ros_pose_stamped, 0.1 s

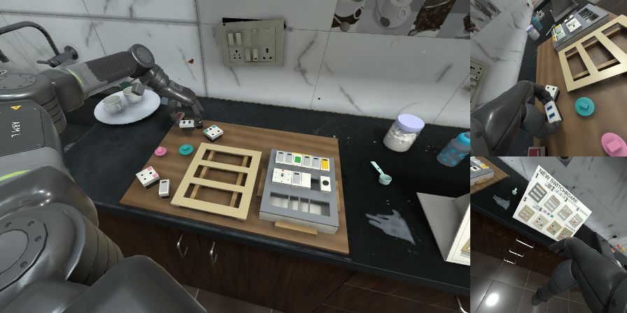R 307 -463 226, 0 0 -100, 97 24 0, 96, tips 15 -12 123, 21 106 124, 4 106 125, -13 107 122, -28 104 102. L 446 556 90, 0 0 -100, -65 76 0, 42, tips 15 -17 124, 24 -75 125, 6 -75 125, -10 -40 60, -21 -40 54. Base. Head 38 44. Camera 68 51 544, 54 44 -72, 61 -79 -2
right_pose: {position: {x: 0.3074, y: -0.4629, z: 0.2256}, orientation: {x: 0.616, y: 0.788, z: 0.001, w: 0.000}}
right_gripper: {position: 0.0960}
right_thumb: {thumb_x: 0.0150, thumb_y: -0.0121, thumb_z: 0.1231}
right_index: {index_x: 0.0211, index_y: 0.1057, index_z: 0.1242}
right_middle: {middle_x: 0.0040, middle_y: 0.1064, middle_z: 0.1253}
right_ring: {ring_x: -0.0125, ring_y: 0.1067, ring_z: 0.1216}
right_little: {little_x: -0.0282, little_y: 0.1044, little_z: 0.1022}
left_pose: {position: {x: 0.4457, y: 0.5559, z: 0.0897}, orientation: {x: -0.347, y: 0.938, z: 0.002, w: 0.001}}
left_gripper: {position: 0.0425}
left_thumb: {thumb_x: 0.0153, thumb_y: -0.0174, thumb_z: 0.1244}
left_index: {index_x: 0.0238, index_y: -0.0749, index_z: 0.1253}
left_middle: {middle_x: 0.0062, middle_y: -0.0749, middle_z: 0.1255}
left_ring: {ring_x: -0.0100, ring_y: -0.0403, ring_z: 0.0597}
left_little: {little_x: -0.0212, little_y: -0.0397, little_z: 0.0543}
base: {forward: 0.0000, left: 0.0000, turn_left: 0.000}
head: {pan: 0.662, tilt: 0.775}

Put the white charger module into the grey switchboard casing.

right_pose: {position: {x: 0.3067, y: -0.4632, z: 0.2257}, orientation: {x: 0.616, y: 0.788, z: 0.001, w: 0.000}}
right_thumb: {thumb_x: 0.0149, thumb_y: -0.0120, thumb_z: 0.1231}
right_index: {index_x: 0.0211, index_y: 0.1056, index_z: 0.1243}
right_middle: {middle_x: 0.0039, middle_y: 0.1063, middle_z: 0.1253}
right_ring: {ring_x: -0.0126, ring_y: 0.1067, ring_z: 0.1216}
right_little: {little_x: -0.0282, little_y: 0.1043, little_z: 0.1022}
left_pose: {position: {x: 0.4512, y: 0.5001, z: 0.1153}, orientation: {x: -0.423, y: 0.906, z: 0.002, w: 0.001}}
left_gripper: {position: 0.0279}
left_thumb: {thumb_x: 0.0171, thumb_y: -0.0405, thumb_z: 0.1195}
left_index: {index_x: 0.0227, index_y: -0.0633, index_z: 0.1233}
left_middle: {middle_x: 0.0059, middle_y: -0.0624, middle_z: 0.1222}
left_ring: {ring_x: -0.0101, ring_y: -0.0408, ring_z: 0.0579}
left_little: {little_x: -0.0212, little_y: -0.0407, little_z: 0.0526}
base: {forward: -0.0001, left: 0.0002, turn_left: 0.000}
head: {pan: 0.661, tilt: 0.775}
